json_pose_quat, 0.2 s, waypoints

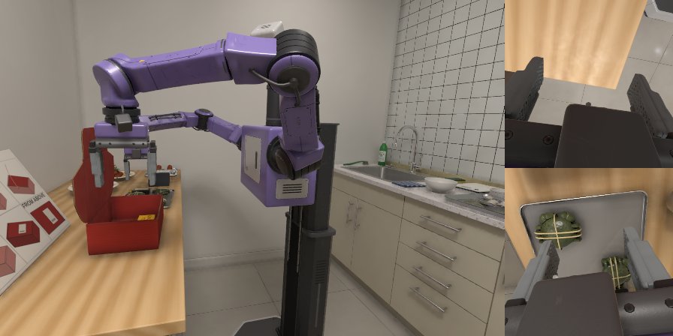R 535 -257 136, -1 8 -100, 100 0 -1, 73. L 491 279 244, 0 -9 -100, -100 -1 0, 94. Base. Camera 387 890 379, -28 -94 -18, -96 28 3
{"right": {"position": [0.535, -0.257, 0.136], "rotation": [0.031, -0.706, -0.707, -0.025], "gripper": 0.073}, "left": {"position": [0.491, 0.279, 0.244], "rotation": [0.031, 0.708, -0.704, 0.031], "gripper": 0.094}, "base": [0.000, 0.000, 0.000]}

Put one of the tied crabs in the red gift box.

{"right": {"position": [0.546, -0.318, 0.135], "rotation": [0.033, -0.704, -0.709, -0.032]}}
